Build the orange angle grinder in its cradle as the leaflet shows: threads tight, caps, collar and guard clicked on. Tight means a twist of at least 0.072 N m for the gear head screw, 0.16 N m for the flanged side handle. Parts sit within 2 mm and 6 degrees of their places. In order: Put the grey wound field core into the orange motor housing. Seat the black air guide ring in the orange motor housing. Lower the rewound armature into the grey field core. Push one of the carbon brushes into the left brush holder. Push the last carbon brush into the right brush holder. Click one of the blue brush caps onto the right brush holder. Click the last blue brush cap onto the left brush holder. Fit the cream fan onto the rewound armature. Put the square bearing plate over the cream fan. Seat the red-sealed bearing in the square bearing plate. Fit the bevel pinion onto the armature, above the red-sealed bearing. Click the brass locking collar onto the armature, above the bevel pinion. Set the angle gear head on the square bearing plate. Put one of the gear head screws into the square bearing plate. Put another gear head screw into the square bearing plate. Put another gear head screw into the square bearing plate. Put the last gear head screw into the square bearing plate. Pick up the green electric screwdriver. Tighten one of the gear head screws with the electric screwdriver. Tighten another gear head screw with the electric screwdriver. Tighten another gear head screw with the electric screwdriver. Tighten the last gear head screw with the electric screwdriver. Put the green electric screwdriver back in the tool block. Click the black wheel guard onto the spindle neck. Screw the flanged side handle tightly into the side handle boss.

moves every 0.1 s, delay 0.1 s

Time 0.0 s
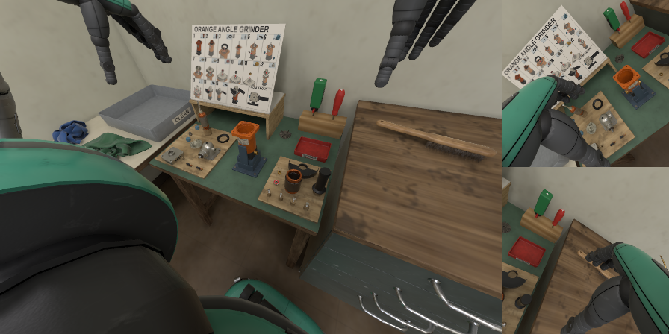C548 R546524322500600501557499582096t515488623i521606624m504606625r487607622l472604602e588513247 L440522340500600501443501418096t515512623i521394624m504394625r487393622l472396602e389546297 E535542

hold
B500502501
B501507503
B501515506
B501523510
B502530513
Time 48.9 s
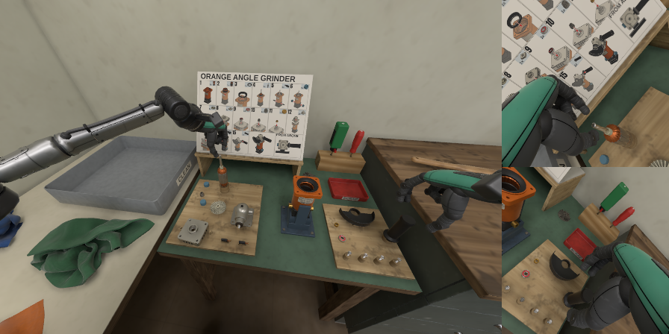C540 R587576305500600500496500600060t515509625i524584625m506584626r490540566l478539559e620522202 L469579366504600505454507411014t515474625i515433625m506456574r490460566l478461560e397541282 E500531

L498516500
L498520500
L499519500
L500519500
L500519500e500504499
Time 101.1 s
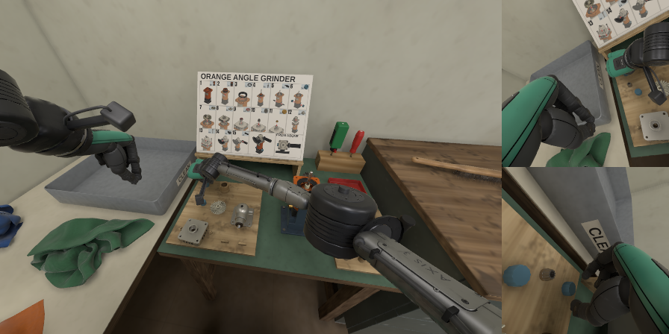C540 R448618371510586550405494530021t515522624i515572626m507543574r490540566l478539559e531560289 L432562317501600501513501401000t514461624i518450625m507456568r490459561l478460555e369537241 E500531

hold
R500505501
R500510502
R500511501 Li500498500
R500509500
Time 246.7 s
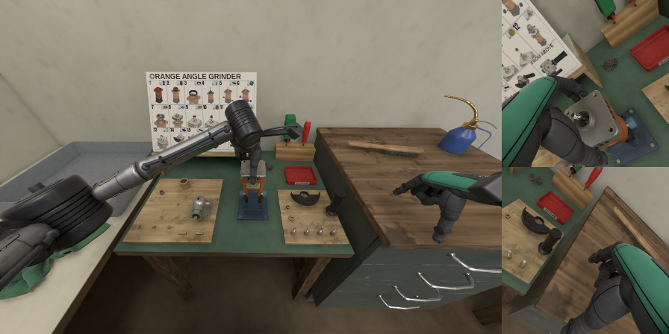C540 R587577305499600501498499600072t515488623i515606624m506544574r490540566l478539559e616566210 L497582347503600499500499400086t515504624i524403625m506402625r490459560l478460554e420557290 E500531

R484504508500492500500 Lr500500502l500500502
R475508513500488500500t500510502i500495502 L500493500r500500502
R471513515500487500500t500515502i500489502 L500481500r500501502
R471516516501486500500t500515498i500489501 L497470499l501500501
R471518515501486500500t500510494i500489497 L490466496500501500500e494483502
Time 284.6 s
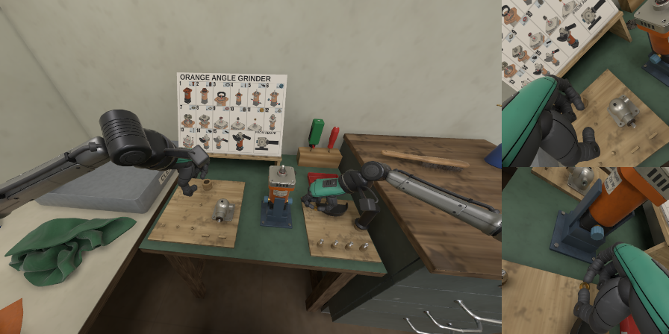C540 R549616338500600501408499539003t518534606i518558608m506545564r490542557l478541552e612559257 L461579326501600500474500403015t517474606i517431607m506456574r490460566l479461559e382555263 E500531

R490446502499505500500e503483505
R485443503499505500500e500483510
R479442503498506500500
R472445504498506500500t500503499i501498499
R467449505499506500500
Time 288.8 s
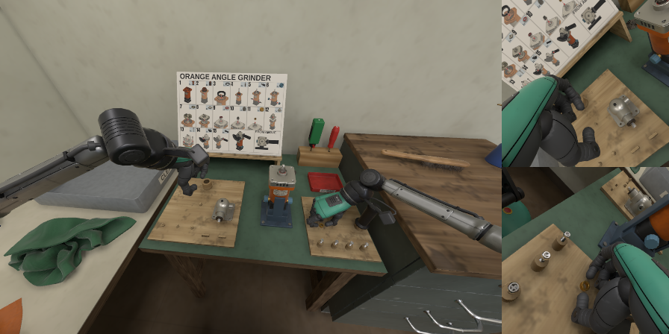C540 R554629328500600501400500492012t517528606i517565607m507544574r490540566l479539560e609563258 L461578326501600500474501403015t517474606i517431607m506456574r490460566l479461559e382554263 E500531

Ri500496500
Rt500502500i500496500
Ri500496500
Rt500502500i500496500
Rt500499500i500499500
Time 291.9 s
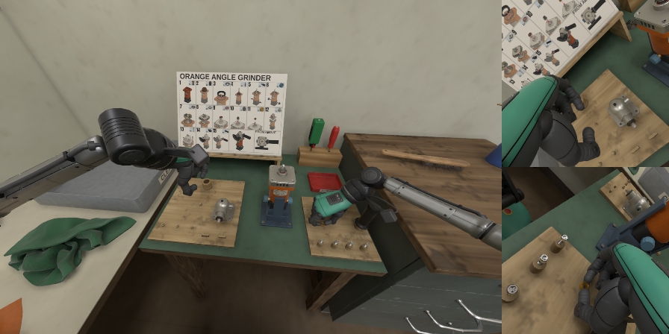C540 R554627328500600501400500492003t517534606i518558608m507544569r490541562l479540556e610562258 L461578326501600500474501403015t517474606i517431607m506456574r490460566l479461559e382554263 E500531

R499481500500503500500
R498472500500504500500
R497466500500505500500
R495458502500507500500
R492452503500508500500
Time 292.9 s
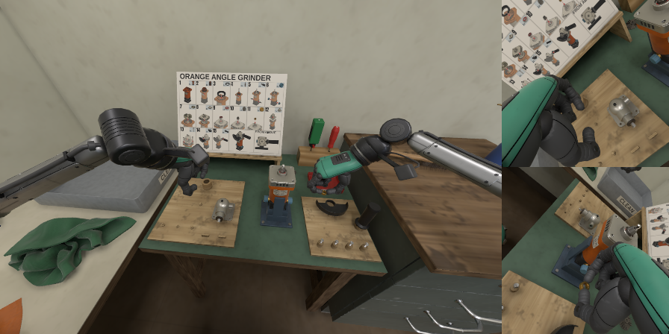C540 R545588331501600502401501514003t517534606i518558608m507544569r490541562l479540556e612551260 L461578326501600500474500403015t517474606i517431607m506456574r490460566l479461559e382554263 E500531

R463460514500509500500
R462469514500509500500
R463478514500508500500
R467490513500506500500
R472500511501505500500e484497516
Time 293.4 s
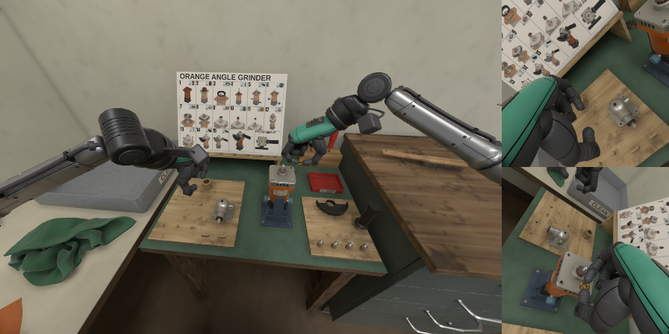C540 R524568339501600501405501531003t517534606i518558608m507544569r490541562l479540556e600547277 L461578326501600500474501403015t517474606i517431607m506456574r490460566l479461559e382554263 E500531

R483508506501503500500
R493511502
R498508500
hold
R500500500
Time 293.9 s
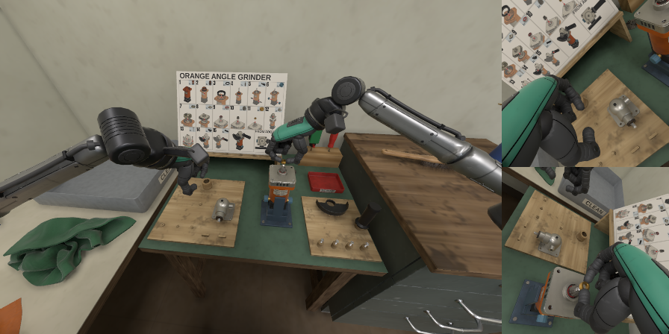C540 R517571341502600501406501534003t517534606i518558608m507544569r490541562l479540556e597548279 L461578326501600500474501403015t517474606i517431607m506456574r490460566l479461559e382554263 E500531

R500500500500501500500
hold
hold
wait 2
Rt502503499i501496498m500500499r500500499
R501500500499500499500m500500497r500501497l500501498
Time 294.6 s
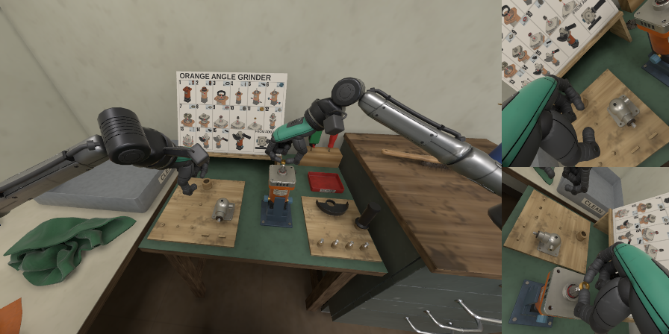C540 R517572342502600501406501535003t517534606i518558608m507544569r490541562l479540556e597548279 L461578326501600500474500403015t517474606i517431607m506456574r490460566l479461559e382554263 E500531

R501501500t501504498i501496498
R501502500499500499500m500500497r500501497l500501498
R501503500m500500497l500501498
R500504500m500501498r500501498
R500505500
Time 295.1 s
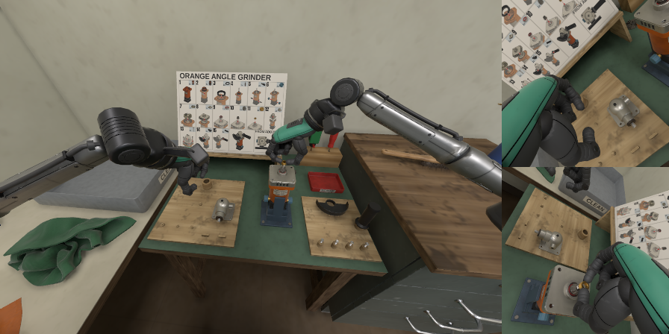C540 R518573342503600500406503535002t519534606i519558607m507544565r490542558l478541553e597548279 L461578326501600500474500403015t517474606i517431607m506456574r490460566l479461559e382554263 E500531

R500505500
R500504499
R500504499
R500503500
R500502500
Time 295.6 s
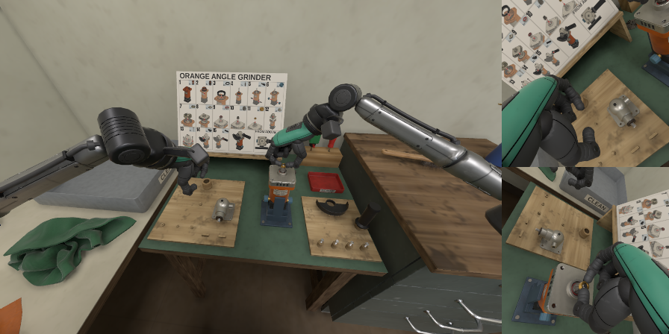C540 R518575341503600500406503535002t518534606i519558608m507545564r490543557l478542552e597549278 L461578326501600500474501403015t517474606i517431607m506456574r490460566l479461559e382554263 E500531

hold
R500501500
hold
hold
Rt499503500m500500499
Rt500501500i500499500m500500499
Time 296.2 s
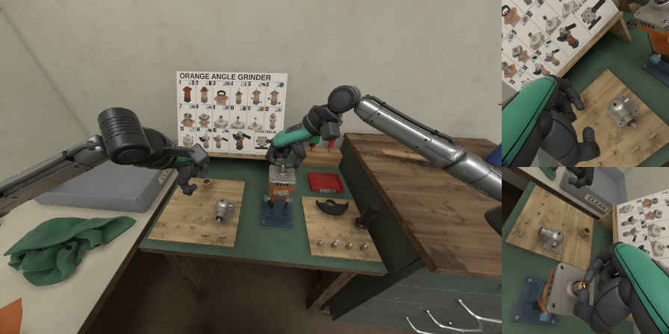C540 R518576342503600500406503535003t518534606i519558607m507545564r490543557l478542552e597549278 L461578326501600500474501403015t517474606i517431607m506456574r490460566l479461559e382554263 E500531

Rt500499500i500501500m500500501
Rm500500501
Rt500498500i500502500
Rt500497500i500503500
Rt500494500i499507500m500500501r500499501l500499501
Rm500499505r500498503l500498504
Rt499497500i499504500m500500506r500499503l500499503
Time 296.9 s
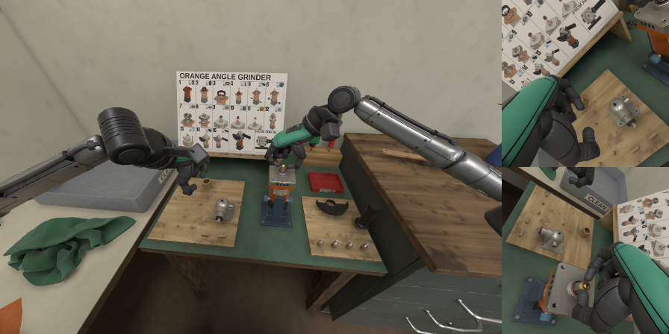C540 R518576342503600500406503535009t518530606i518563607m507545565r490543557l478541552e597549278 L461578326501600500474500403015t517474606i517431607m506456574r490460566l479461559e382554263 E500531

Rm499500506r500497504l500500503
Rm499500505r500499505l500500503
Rm500499503l501500502
R500498500r500501503l501500502
R500490500m500500501
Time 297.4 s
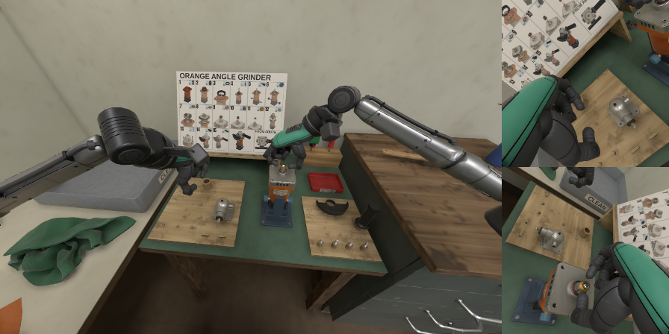C540 R518576342503600500406503535014t517527606i517567608m506544573r490540564l478540557e597549278 L461578326501600500474501403015t517474606i517431607m506456574r490460566l479461559e382554263 E500531

R500482499
R500480499r500500501l500499501
R500483499
R500490500
R500497500
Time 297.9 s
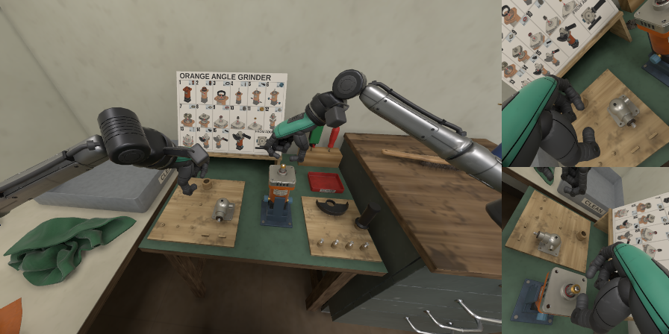C540 R518568341503600500406503535014t517527606i517567608m506544574r490540566l478539559e596547280 L461578326501600500474501403015t517474606i517431607m506456574r490460566l479461559e382554263 E500531

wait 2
Rt500499502i500502503m500500501
Rt501494509i499509511m500501510
Rt500482517i501523517m499514535
Rt499470515i505529513m499537546
Rt500471507i505525504m501557536
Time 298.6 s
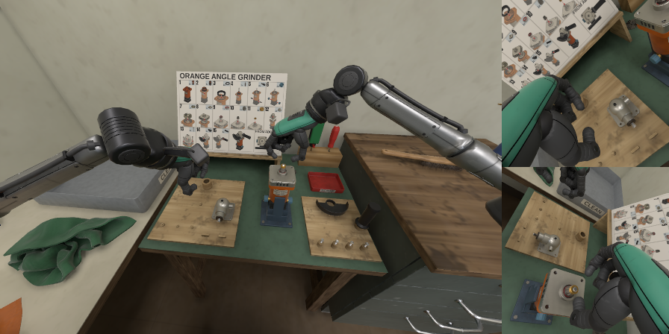C540 R518568341503600500406503535038t518514620i517585624m505549600r490540566l478539559e596546280 L461578326501600500474501403015t517474606i517431607m506456574r490460566l479461559e382554263 E500531

Rt499480500i505512500m501547515
Rt498491499i503507499m501526502
Rt498496499m500510499
hold
hold
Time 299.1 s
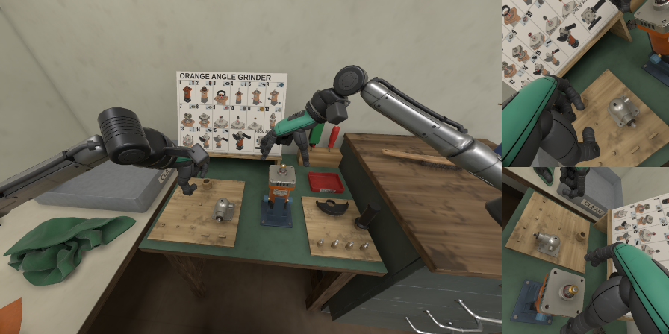C540 R518568341503600500406503535096t516488623i524605625m506605625r490540566l478539559e596546280 L461578326501600500474501403015t517474606i517431607m506456574r490460566l479461559e382554263 E500531

hold
hold
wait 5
R488498499500502500500 L493493500500498500500
R476498499500504500500t500508501i500497500m500497500 L484486501500496500500
R463503499501507500500t500514501i500491500m500491500 L474482502500494500500
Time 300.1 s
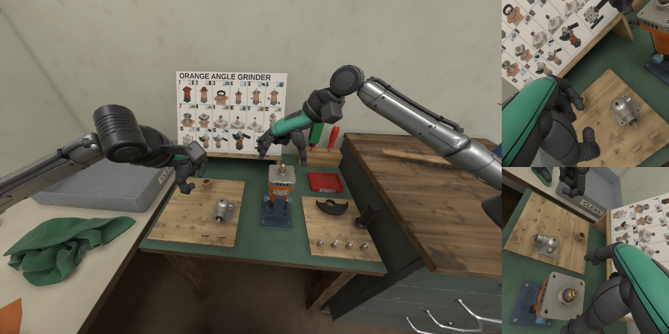C540 R514567341503600500407503537096t515488623i524604625m506606625r490540566l478539559e595546280 L459576326501600500476500403015t517474606i517431607m506456574r490460566l479461559e381554263 E500531

R456510499501508501500t500516501i500489500m500488500e480500513 L467482503500492500500
R450519499501509501500t499507500i500492499m500488500 L465485503500492500500
R449525500501510501500t499503500i500499500m500499500 L467489502500493500500
R450532499501511501500t500508500i500499500m500497500r500500499 L474493502500494500500
R453537499501511501500t500503500i500498500m500497500r499500500 L481495502500496500500
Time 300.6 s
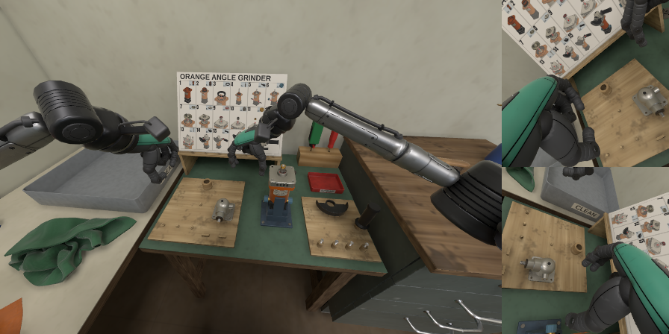C540 R490577341502600500414502552075t515504624i523593626m506594625r490540566l478539559e583548288 L442569328501600501489501401015t517474606i517431607m506456574r490460566l479461559e375548254 E500531

R459542499501511502500i500496500m500495500 L490498501
R465545499501510502500t500499500i500501500m501500500
R476544499501509501500t500504500i500499500m500499500r500500499e482517500
R486540499501508501500t500499500i500497500m500497500r501500500e489515498
R493531500501505501500
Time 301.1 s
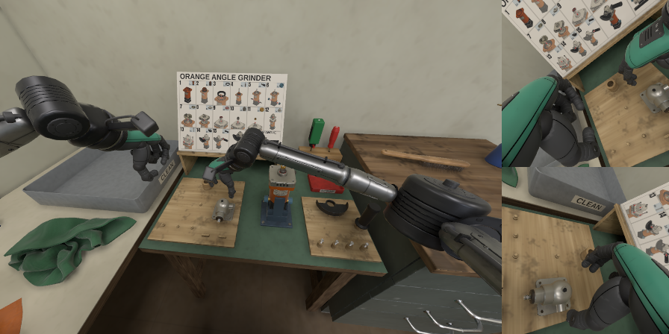C540 R472599341501600501425500566066t515509624i523590626m506590625r490540565l478539559e569557291 L439568328501600501492501400015t517474606i517431607m506456574r490460566l479461559e374546251 E500531

R497522500
R500512500501501500500
hold
hold
hold
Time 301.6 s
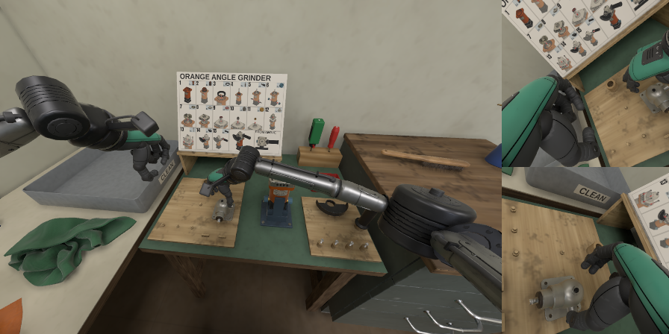C540 R471607341500600502428499569066t515507624i523587626m506588625r490540566l478539559e567561290 L439568328501600501492501400015t517474606i517431607m506456574r490460566l479461559e374546251 E500531

hold
hold
R501500500 L501499499
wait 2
L500500500
hold
R500500500
R500506501
R499513501499500501500
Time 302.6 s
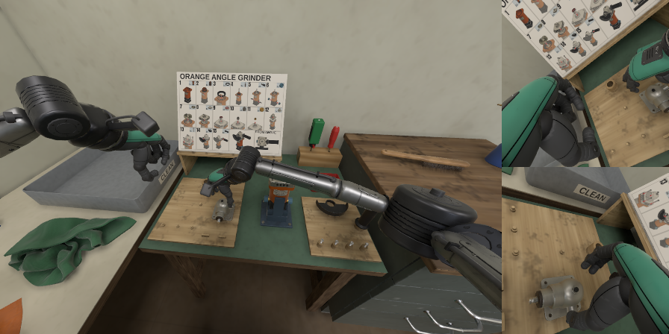C540 R471607341500600502428499569066t515506624i523587626m506588625r490540566l478539559e567561290 L439568328501600501492501400015t517474606i517431607m506456574r490460566l479461559e374546252 E500531

R499516500
R499516500500500500500
R500516500
R500513499
R500508499
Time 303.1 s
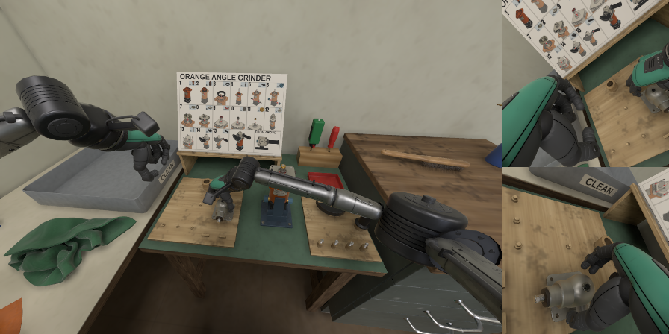C540 R471616342500600501427499569066t515506624i523587626m506588625r490540566l478539559e566565289 L439568328501600501492501400015t517474606i517431607m506456574r490460566l479461559e374546251 E500531

hold
hold
Rt500504500i500498500m500497500
Rt500509500i500492500m500492500
Rt500512500i500489500m500488500
Rt500512500i500489500m500488500
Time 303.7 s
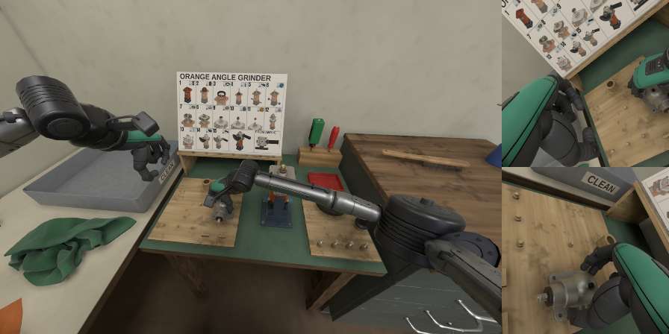C540 R470617341500600501427499569051t515514624i523580626m506580625r490540566l478539559e566566288 L439568328501600501492501400015t517474606i517431607m506456574r490460566l479461559e374546251 E500531

Rt500510500i500488500m500489500
Rt501507499i500498499m500498499
Rt503520496i499492498m500492497r500500497l501500498
Rt504534490i498486496m500487494
R500499500t504533490i498484497m500485495r500500497l501500497
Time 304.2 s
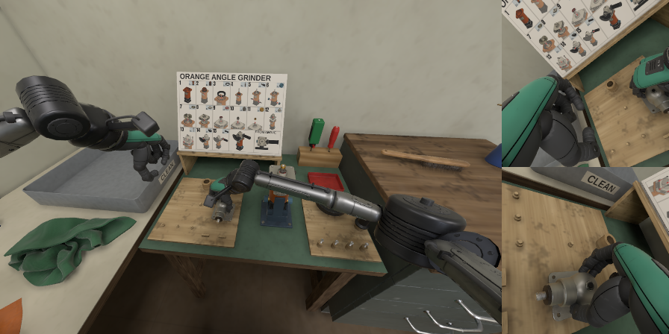C540 R470617341500600501427499569041t514519624i524575625m506575625r490540564l479539558e566566288 L439568328501600501492501400015t517474606i517431607m506456574r490460566l479461559e374546251 E500531

Rt504535488i498480495m499481494r500500497
Rt504535488i498479495l500500498
Rt503532490i498481496m500483495r500500497l500500498
Rt502525493i499485497m500487496l500501498
Rr500500497l500501498
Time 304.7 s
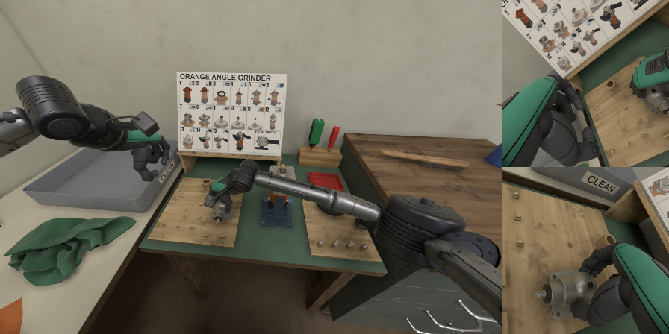C540 R470617341500600501427499569040t515520624i523575625m506574625r491540560l479539554e566566288 L439568328501600501492501400015t517474606i517431607m506456574r490460566l479461559e374546251 E500531

Rl500501498
R500494500r499501498l500501498
R500486500
R501476500t503527493m500486496l500501499
R503468499r500501499e506485505
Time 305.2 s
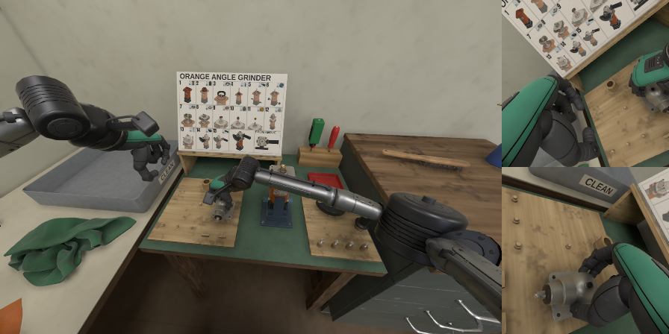C540 R471614342500600501428499569040t515520624i524575625m506574625r490541557l478541552e566565288 L439568328501600500492501400015t517474606i517431607m506456574r490460566l479461559e374546251 E500531

R507461499t503531491i498483496m500485495e509482505
R512454500t503535488i498481495m500483494r500502499e512480504
R518449500t503536488i498480495m500482494e516479503
R524447499e520478500
R531447499e523478497
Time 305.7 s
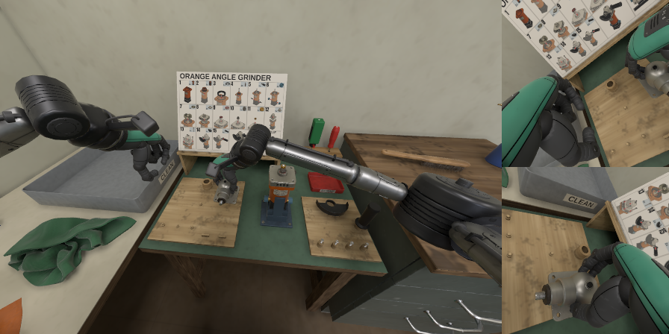C540 R477591341499600502428498569039t515520624i524574625m507574625r490543556l478542551e572556290 L439568328501600500492501400015t517474606i517431607m506456574r490460566l479461559e374546251 E500531

R536448499e526478495
R541453499
R544456500
R545460500
R545466499
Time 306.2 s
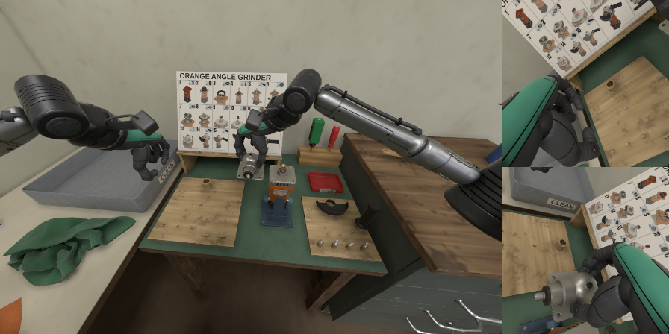C540 R498566341499600502428498569039t514519624i524574625m507574625r490543556l478542551e586545287 L439568328501600501491501400015t517474606i517431607m506456574r490460566l479461559e374546251 E500531

R543475499
R538485500t505535488i497482495m499483494
R529496500
R517505500
R507508500e505500495
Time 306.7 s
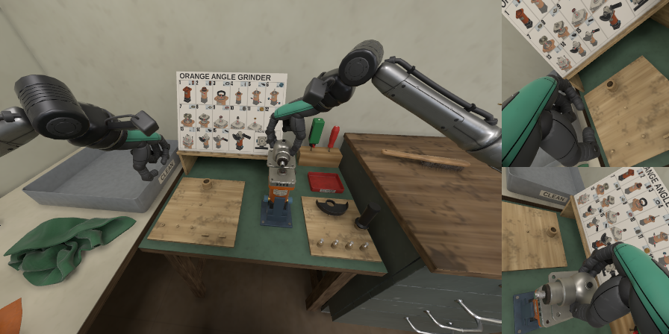C540 R517558341499600501428499569039t515520624i523574625m506574625r490543556l478542551e598543279 L439568328501600501492501400015t517474606i517431607m506456574r490460566l479461559e373546251 E500531

hold
Rt503536488i498480495
hold
hold
R500499500
R500499500500499500500
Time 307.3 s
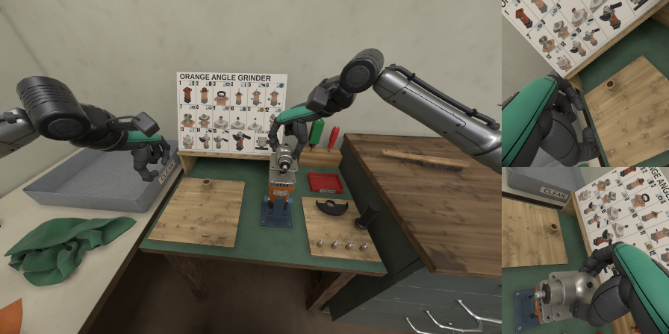C540 R518560341500600501427499569039t515520624i523574625m506574625r490543556l478542551e600543278 L439568328501600500492501400015t517474606i517431607m506456574r490460566l479461559e374546251 E500531

R500499499499498500500t503535488i498481495
R500499499499498500500
R500499500500498500500
R501499500
R501499499500498501500
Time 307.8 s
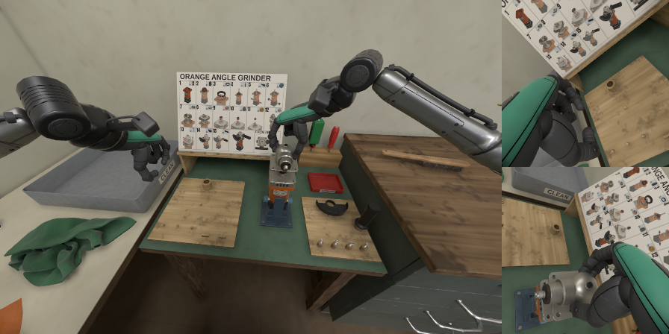C540 R518560341500600500425499566039t515520624i523574625m506574625r490543556l478542551e599543278 L439568328501600500492501400015t517474606i517431607m506456574r490460566l479461559e374546251 E500531

R501499499499498501500
hold
R500500499499499500500
R500501499500498500500
R500503500
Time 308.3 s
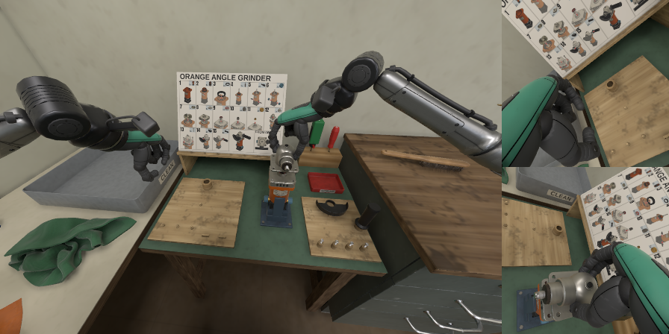C540 R518561341499600499424500564039t515520624i523574625m506574625r490543556l478542551e599544277 L439568328501600501492501400015t517474606i517431607m506456574r490460566l479461559e374546251 E500531

R500503500
R500504499
R500504499
R500504500
R500504500
